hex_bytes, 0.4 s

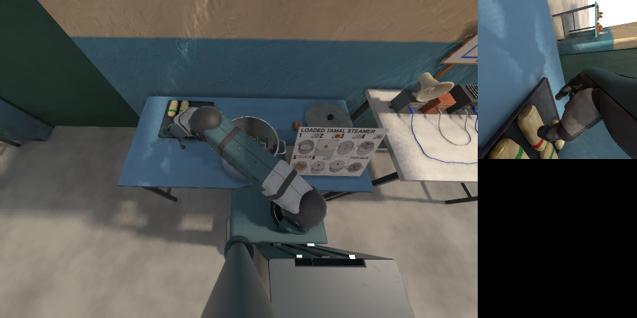R -391 795 530, 1 81 59, -100 0 1, 37, tips 15 11 124, 15 82 125, 6 44 74. Base. Head 0 66. Camera 890, 0 91 41, 100 0 0

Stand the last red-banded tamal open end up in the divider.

8008008008008008009E2800800800800800800800800800889800801800800
